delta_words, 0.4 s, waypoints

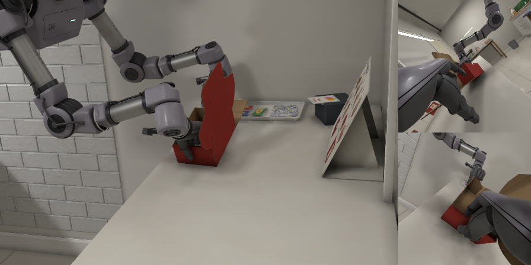R -64 549 1365, 10 95 29, 31 -31 90, 0, tips 15 34 124, 21 50 124, 5 46 62, -12 43 56, -28 40 51. L -1 506 1626, -4 81 -59, 23 58 78, 65, tips 13 8 124, 25 -100 126, 5 -44 74, -11 -40 66, -27 -38 60. Base. Camera 588, -3 34 94, 100 8 0

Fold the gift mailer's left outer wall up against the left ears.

R left 1 down 1 away 1 tipaway 0t502515495i499485492m500500501r500500500l500499501 L left 1 up 16 near 2 tipaway 2 ccw 2 tipright 1 close 23t502483501i498517500m500500500r500500501l500500500 B500500500
